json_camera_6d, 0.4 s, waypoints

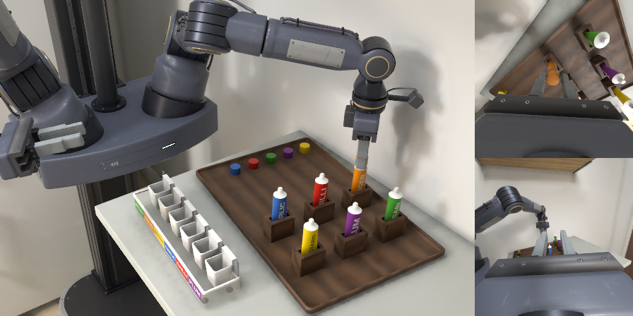R -263 -38 907, 97 -22 3, 15 54 -83, 26. L 262 -1 1166, 2 83 55, -27 54 -80, 32. Base. Camera 782, -2 -83 -55
{"right": {"position": [-0.263, -0.038, 0.907], "rotation": [-0.167, -0.810, -0.562, 0.149, 0.542, -0.827], "gripper": 0.026}, "left": {"position": [0.262, -0.001, 1.166], "rotation": [0.964, 0.134, -0.229, -0.265, 0.536, -0.801], "gripper": 0.032}, "base": [0.000, 0.000, 0.000]}

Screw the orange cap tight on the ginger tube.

{"right": {"position": [-0.263, -0.038, 0.907], "rotation": [-0.166, -0.810, -0.562, 0.149, 0.543, -0.826], "gripper": 0.026}, "left": {"position": [0.262, -0.001, 1.166], "rotation": [0.965, 0.134, -0.228, -0.263, 0.537, -0.801], "gripper": 0.022}, "base": [0.000, 0.000, 0.000]}
